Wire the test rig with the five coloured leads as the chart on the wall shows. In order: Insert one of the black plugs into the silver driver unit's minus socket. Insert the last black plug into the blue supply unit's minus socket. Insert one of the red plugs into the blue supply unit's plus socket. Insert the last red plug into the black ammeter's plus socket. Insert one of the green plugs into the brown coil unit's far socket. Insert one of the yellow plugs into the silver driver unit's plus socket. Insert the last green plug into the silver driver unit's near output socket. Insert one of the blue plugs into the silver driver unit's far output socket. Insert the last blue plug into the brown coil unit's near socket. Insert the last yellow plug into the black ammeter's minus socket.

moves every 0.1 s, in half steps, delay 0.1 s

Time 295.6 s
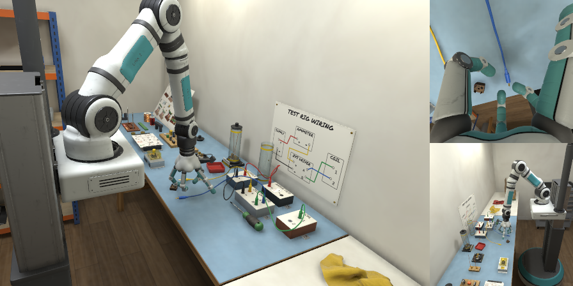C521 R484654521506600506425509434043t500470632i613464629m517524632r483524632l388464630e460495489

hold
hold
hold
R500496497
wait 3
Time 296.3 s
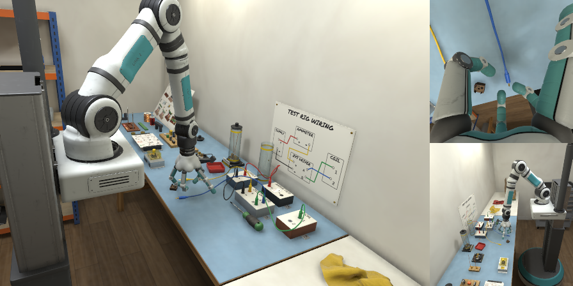C521 R484654520506600506425509434043t500470632i613464629m517524632r483524632l388464630e460495489

R499514498
R497528500500498500500
R497538500500496500500
R497542500500496500500
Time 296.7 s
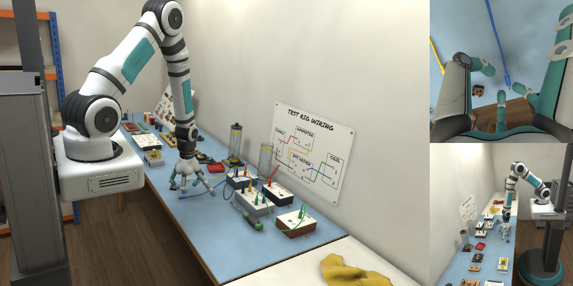C521 R484658521506600506426508433043t500470632i613464629m517524632r483524632l388464630e462498491

R497538497500496500500
R499530498
R499522498
R499514498
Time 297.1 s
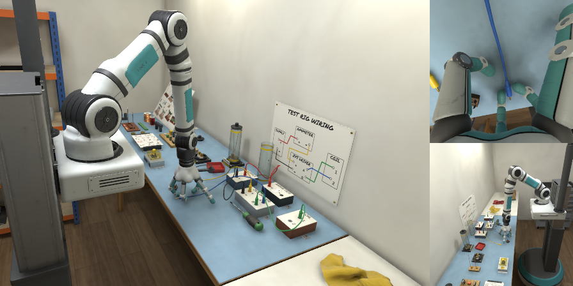C521 R483667521506600506427508432043t500470632i613464629m517524632r483524632l388464630e465505496

R500506497
Rt500504500m498498501r501498501
R502504499t500506500r502498501
Rm498498501
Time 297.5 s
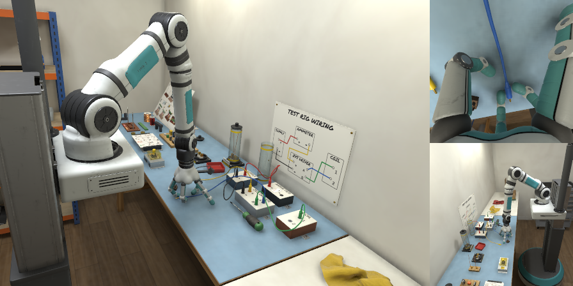C521 R483667521506600505427508432040t500472632i613464629m517522631r483522631l388464630e465506497

Rt500505500m498498502r502498502
Rt500504500m498498502r502498502
Rt500504500
Rt500504500m498498502r502498502
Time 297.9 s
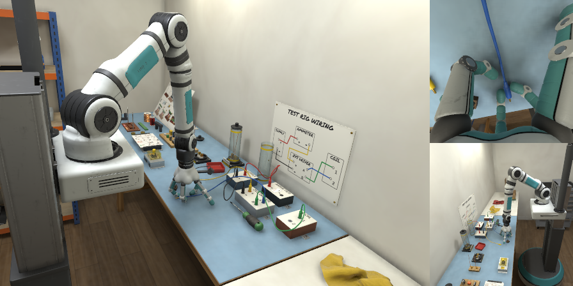C521 R483667521506600505427508432030t500478632i613464629m514519631r485519631l388464630e465506497

Rt500504500m498498502r502498502
Rt500504501m498498502r502498502
Rt500504500m501502501r502498501
Rt500505500r503498501
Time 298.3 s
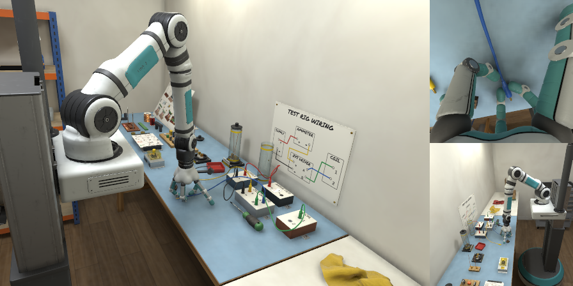C521 R483667521506600505427508432023t500483633i613464629m513516631r487516631l388464630e465506497

Rt500505499r503498501
Rt500505500m501503502r502498502
Rt500505500r502498502
Rt500505500r502498502
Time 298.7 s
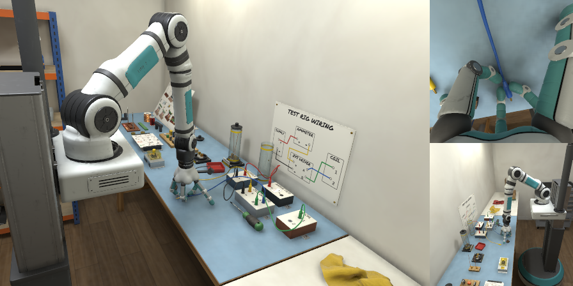C521 R483668521506600505427508432018t500489632i613464629m514517631r489514631l388464630e465506497

Rt500505500r502498502
Rt500505500r503498501
Rt500505500r503498501
Rt500505500r503498501
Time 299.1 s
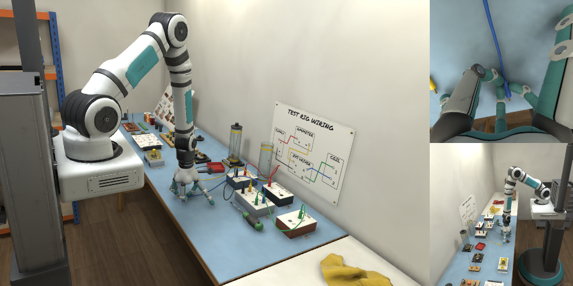C521 R483667521506600505427508432012t500495632i613464629m514518631r491511631l388464630e465506497

Rt500505501r503498501
Rr503498501
Rt500498501r503498501
Rt500497500r504497500
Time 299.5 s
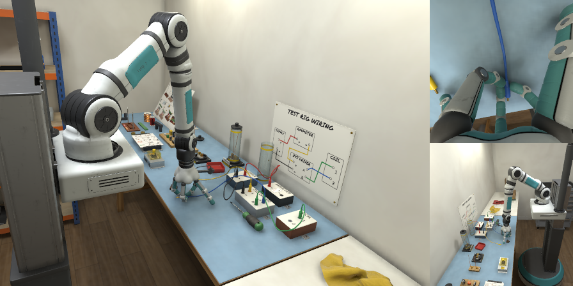C521 R483667521506600506427508432008t500499633i613464629m514519632r492509632l388464630e465506497

Rr504497500
Rr504497500
Rr504497501
Rr505497501
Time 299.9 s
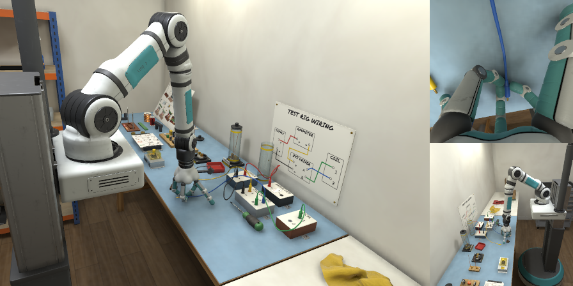C521 R483667521506600505427508432008t500496633i613464629m514518631r493506632l388464630e465506497

Rr505496502
Rt500502498i499500501m499500500r503500499
Rt500506495i496501504m497497498r504498496l502501502
Rt500510492i494502505m495494496r506496493l505502504
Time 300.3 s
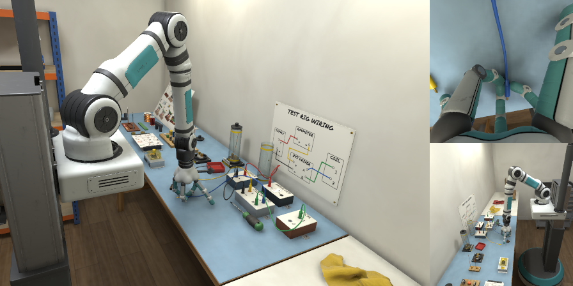C521 R483667521506600506427508432008t500495633i613464629m514519632r494505633l388464630e465506497

Rt500510492i494502505m495494496l508502506
R502500499i494502505l508502506
R502492499i494502505l505501504
R502486496i494502505l504501503
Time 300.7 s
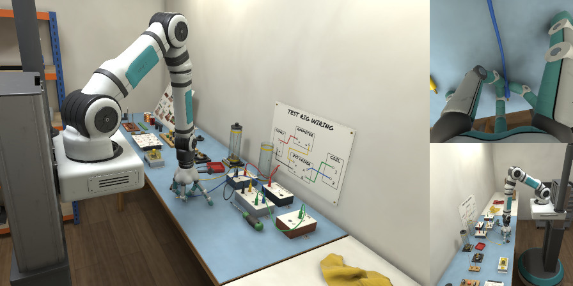C521 R483667521506600506428508432006t500498632i606466635m513517630r493506631l396466637e465506497

R502480496i494502504r507494494
R500474497i494502504
R500468500i494502504l501501501
R500474497i494502504l502501501
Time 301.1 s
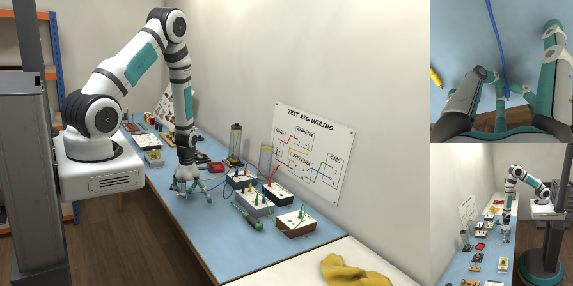C521 R483663521506600506427508432006t500498632i599468640m513517630r493506632l400467640e464503495

R500486497
Rl501500500
Ri499500500l503501501
Rl504501502
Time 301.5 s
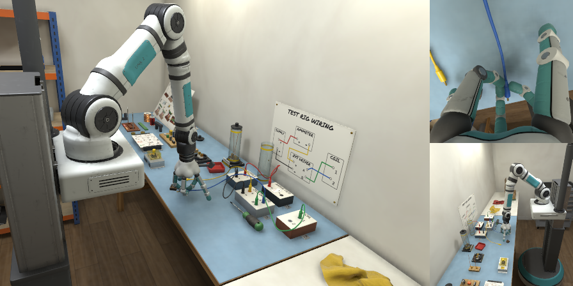C521 R483660521506600506427508432006t500498632i594470644m513517630r493506632l402468641e463500493

R500486497t500511489m494493495r509491491l505502503
R502464499500502500500t500512488i498501501m493492494l505502503
R503436497499504498500i497501501r510490490
R503410497496508495500
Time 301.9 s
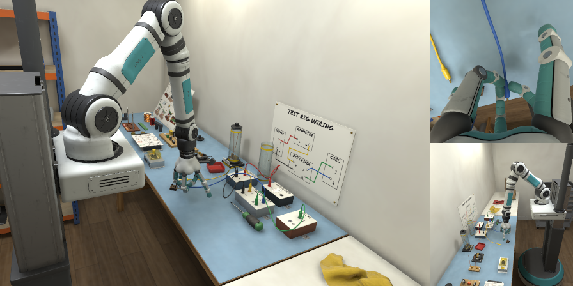C521 R484655521506600505427508433005t500498632i593470644m513516630r493505631l408470644e461498491

R506396501495514494500i497501501
R508392501492516494500l501500500
R514396501491516492500
R528398505491518492500l501500500
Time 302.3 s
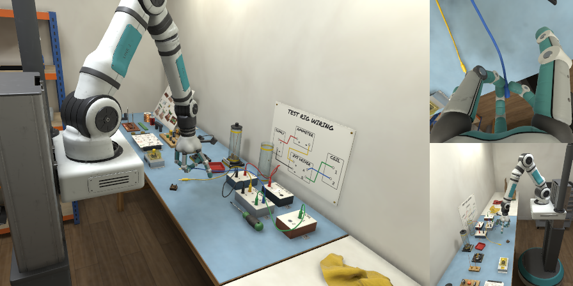C521 R485632521511599500421509440005t500498632i590471645m513516630r493505631l410471645e451484478

R545408510489520491500l501500500
R564420514490520488500
R578432518490522488500
R586444519491522486500
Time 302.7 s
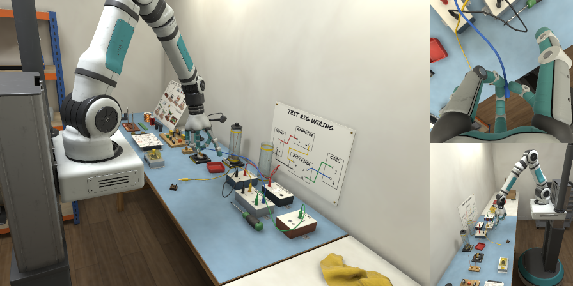C521 R497613524519598491413512452005t500498632i589471645m513516630r493505631l411471645e445479470

R590454521491522486500
R593458521492524484500
R597462516490524482500
R599466509492524481500
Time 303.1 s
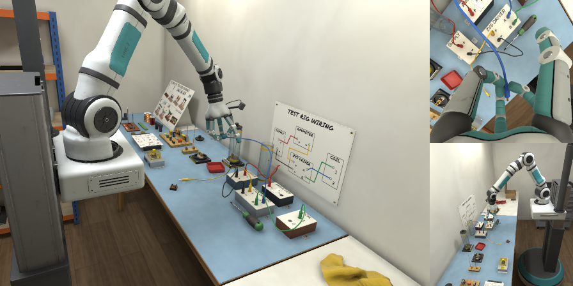C521 R518603529526594480407519467005t500498632i589471645m513516630r493505631l411471645e451482474

R599472500493524480500
R602480491493522480500
R601490484493522480500
R601496478495522478500
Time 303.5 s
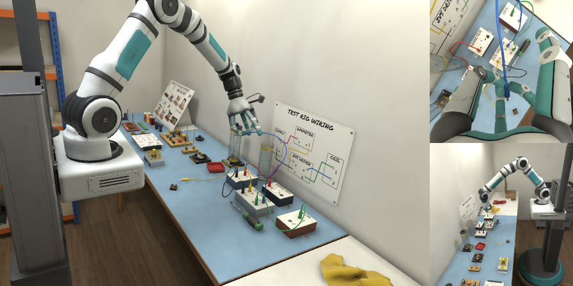C521 R541598528535588469406531483005t500498632i589471645m513516630r493505631l411471645e460489480

R599500469495522475500
R596506459495522475500
R587512445496520477500
R577518433496518477500
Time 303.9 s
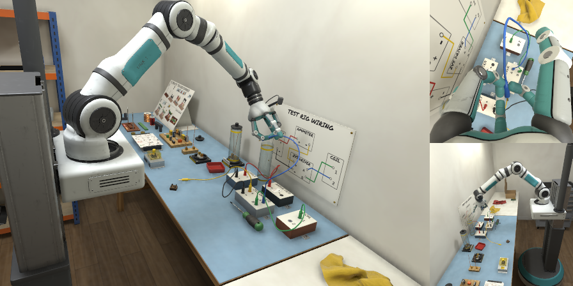C521 R563598521543580459411546498005t500498632i589471645m513516630r493505631l411471645e470498484

R565522422498518476500
R554528415498518476500
R545532410496516477500
R537538407496516477500
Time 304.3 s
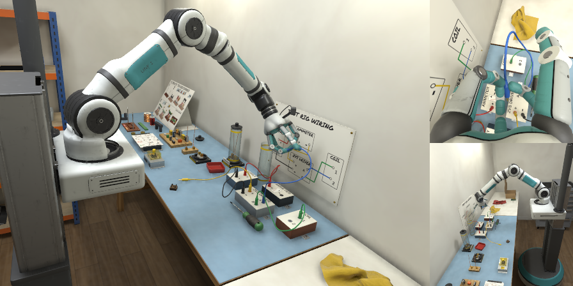C521 R578604503550571451421561509005t500498632i589471645m513516630r493505631l411471645e478503482

R528542406499514477500
R521548407499512477500
R511554410499512480500
R501562413499512483500
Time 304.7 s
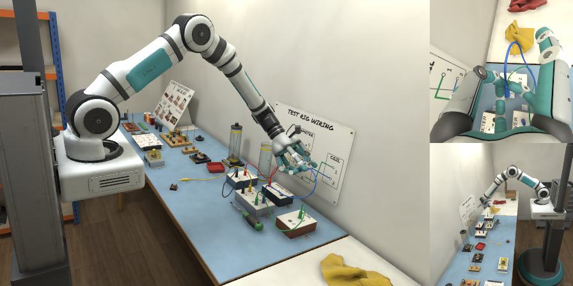C521 R584614483555562444434573516005t500498632i589471645m513516630r493505631l411471645e484506478

R494572421499510483500
R493580433499508483500
R495586450500506487500
R496586470501504492500
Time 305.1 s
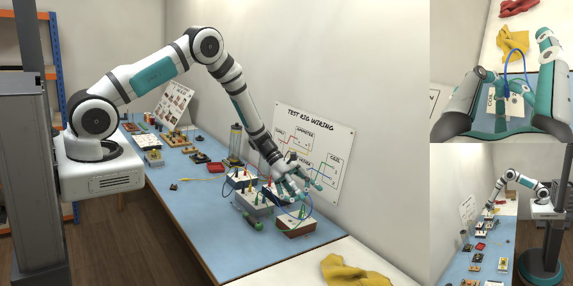C521 R584631467558554439445581519005t500498632i589471645m513516630r493505631l411471645e491514475

R496572485501502494500
R496548495
R499526498
hold
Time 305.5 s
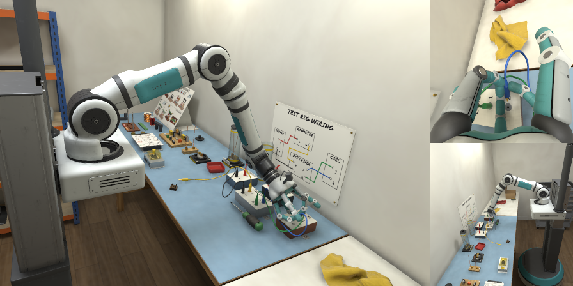C521 R583645464559552439448583520005t500498632i589471645m513516630r493505631l411471645e497525477

hold
hold
hold
R493504511
R490510519502502499500
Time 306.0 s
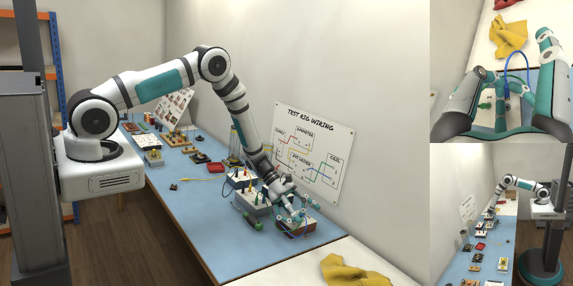C521 R583645464559553439447583520005t500498632i589471645m513516630r493505631l411471645e498526477

R494514515
R499512506
R502510499
R502506499500498500500
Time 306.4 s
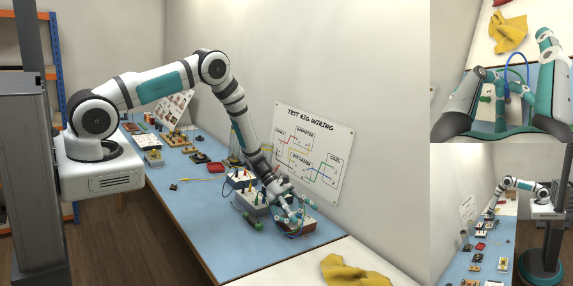C521 R582648467559553438448583521005t500498632i589471645m513516630r493505631l411471645e498529479

R497500503502494509500
R494496508506492516500
R495496509509490521500
R496498508511490522500
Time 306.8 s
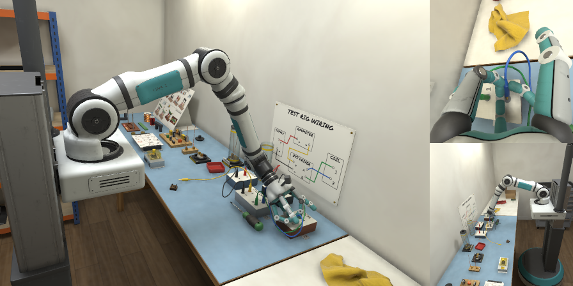C521 R582649468558557441442579521004t500498632i589471645m514515630r493505631l411471645e497527479

R495500507512492524500m492494494
R496500508513494525500
R496502508516494526500
R496502508518496524500
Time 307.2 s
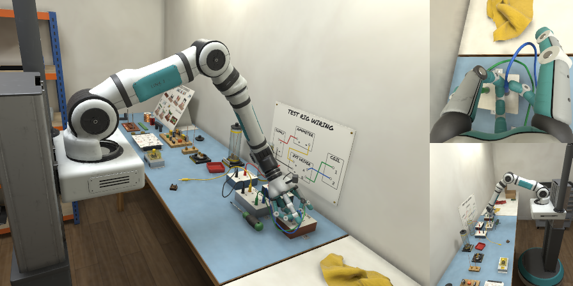C521 R581649471549571451428566523005t500498631i589471645m514514630r493505631l411471645e497522475

R498502504510498515500m491494494
hold
R497502500501500502500
hold
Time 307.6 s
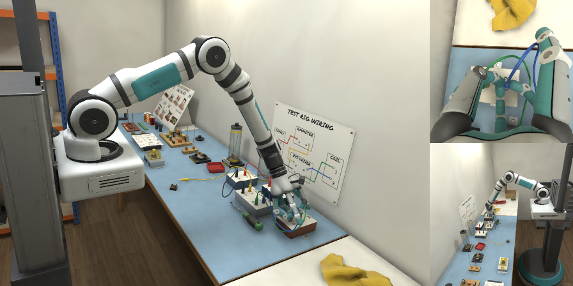C521 R581650472542580457420555525005t500498631i589471645m515514631r493505631l411471645e497520472

hold
hold
hold
hold
hold
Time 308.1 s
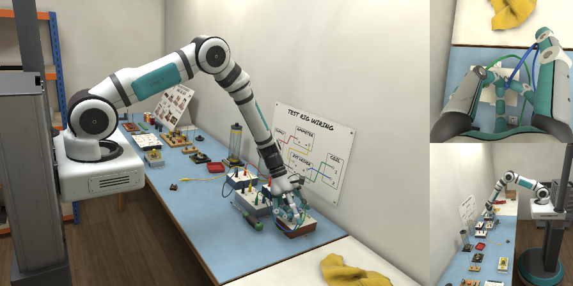C521 R581650472541581458420554525005t500498631i589471645m516514630r493505631l411471645e497520472

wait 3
R500500503499500508500t500515486m489492492r511489488
R499502508497500515500t500520477i501500500m485487486r514484481l499500500
R499504508500500513500t500521476m485487485r515483480
R498502507502500506500i499500500
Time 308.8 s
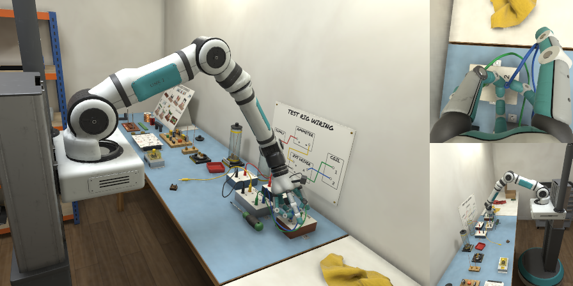C521 R581650473537583457417550525004t500498631i590471645m516513630r493505631l411471645e497521472

R496504501l501500500
R497506497
R499506496m486490489
R499506496
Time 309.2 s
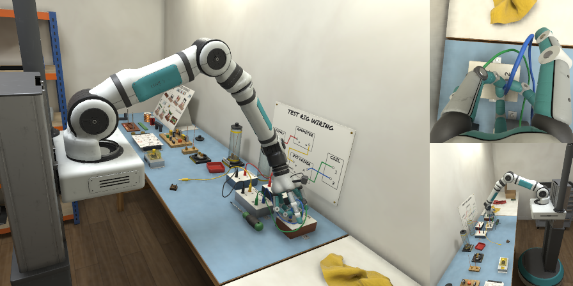C521 R581650474535584458415547525002t500499631i589471645m515510628r493505631l411471645e497521472

R496508495
R496510495
hold
hold
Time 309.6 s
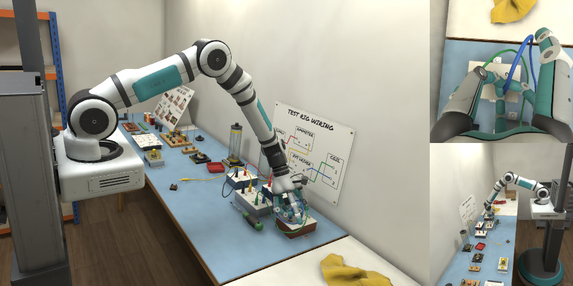C521 R581651474535584458416547525002t500499631i589471645m515509627r493505631l411471645e498522473

hold
R496504495
R495500494
R496500493
R498502491
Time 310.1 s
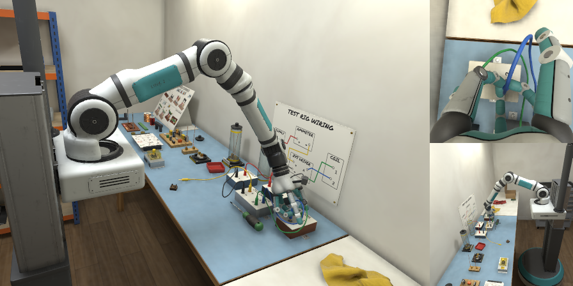C521 R581651474535584458415547525002t500499631i589471645m515509628r493505631l411471645e498522472

R498504491
R498506494
R498510494
R498512494
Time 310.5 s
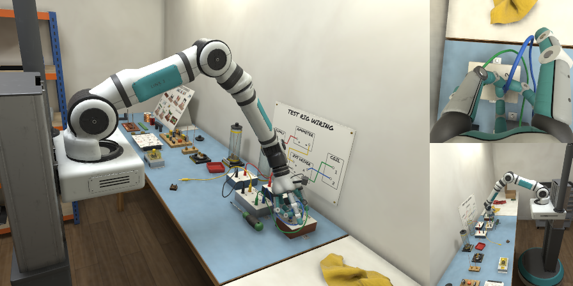C521 R581651474535584458416547525002t500499631i589471645m515509628r493505631l411471645e498522472

hold
hold
hold
hold
R496506495t500520478m487492490r515484481
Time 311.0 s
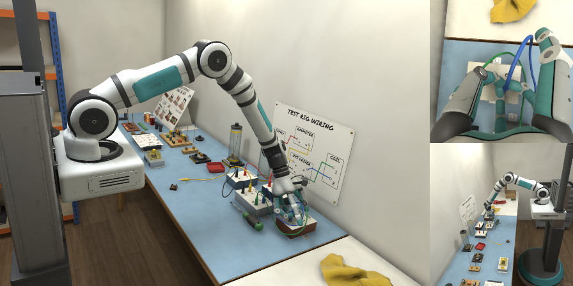C521 R581652474535584458416547525002t500499631i589471645m515509627r493505631l411471645e498522472

Rt500517481m488494493r514485484
R496504493t500516483m489495494r513487486
R496502493501500502500t500515485m489496495r512488487
R496500495511500509500t500514486m490497495r512488488
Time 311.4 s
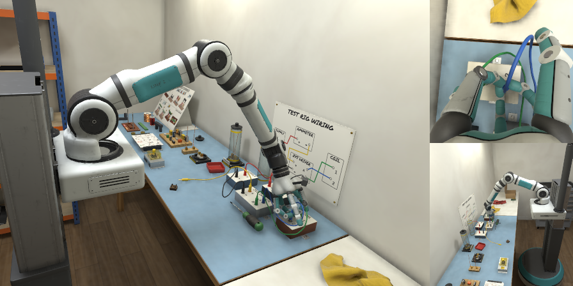C521 R581652474535584458415547525002t500499631i589471645m515510628r493505631l411471645e498522472

R496500495520500517500m490497496r511489489
R498502494522500520500t500513487
R498502494525500521500m491497496
R497502497525500521500r511490490
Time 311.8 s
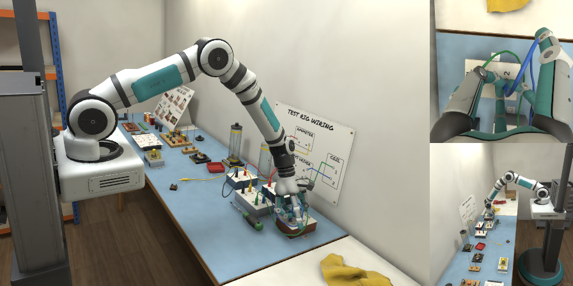C521 R580652474524593471410532530003t500498631i589471645m515510628r493505631l411471645e499521468

R499502496525502521500t500513488
R499504496525502521500
R497504497524500519500
R497502500516500513500
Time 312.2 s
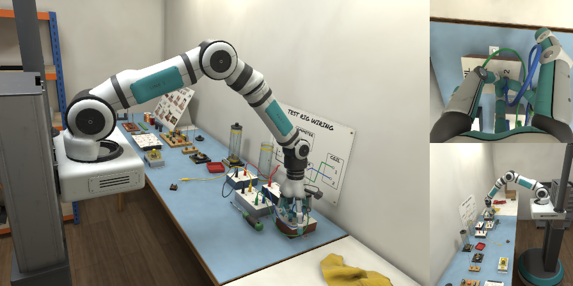C521 R580652474509599489407512535003t500499632i589471645m515510628r493505632l411471645e502521461

hold
hold
hold
hold
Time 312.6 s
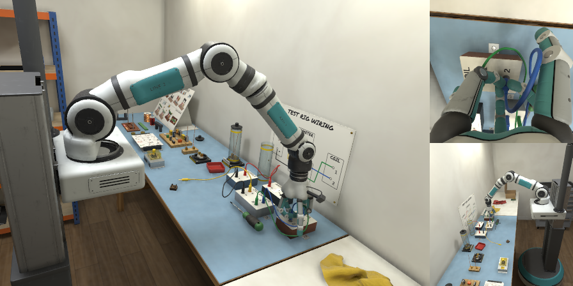C521 R580653474505600494407507536002t500499632i589471645m514510628r493505632l411471645e503523459

Rt500512488i501500500m492497497
Rt500506492i507498497m493499498r508494493l494498497
Rt500493498i515495491m495502502r502503498l487496493
Rt500484501i518494489m497504504r497508501l482495489
Rt500484501i515495489m497505504r497509501
Rt500486502i512496491m496505504r497509502l488496491
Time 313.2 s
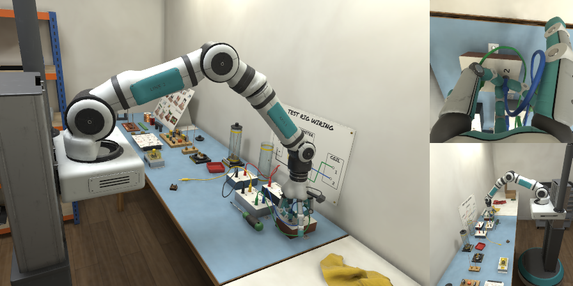C521 R580653474505600494407507536011t500489631i604466636m514511631r490508631l397467637e503523459

Rt500491501m497504503r499508502l492497493
Rm496504502r500506501
R497496500m495503500r501503500
R489482499r501499499
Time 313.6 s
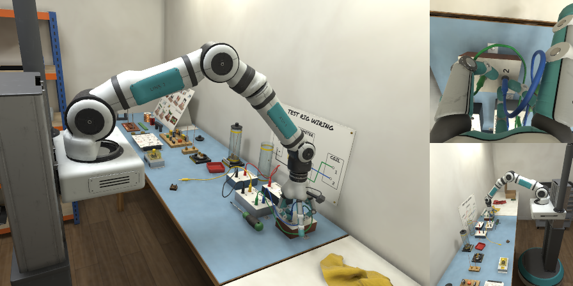C521 R580653474505600494407507536025t500478633i613463629m512515634r489517633l388464630e503523459

R482470500t500501500m496501499
R484478500t500503500m499499499r500497500
R494492499t500504500m501498499
Rm502498499r500499500
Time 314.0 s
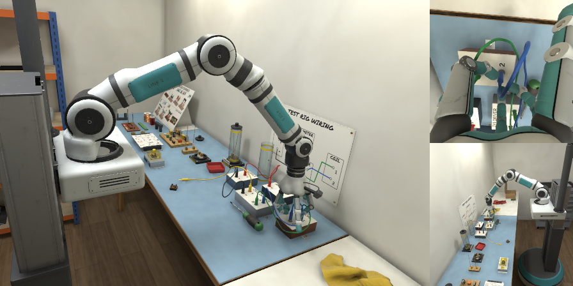C521 R577649474505600494407507536022t500479633i613463629m509516633r489515633l387463629e501518459

Rm500497500r501499500
Rt500504500m498495500r503496500
Rt500505500
Rt500505500m497495500r503496500
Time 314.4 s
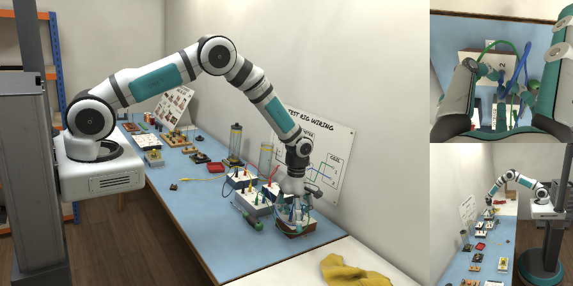C521 R578649474505600494407507536016t500483633i613463629m509512633r490513633l387463629e501518459

Rt500505500m497495500r503496500
Rt500505500m497496500r503496500
Rt500505500m496495500r503496500
Rt500501500m495495501r501500499
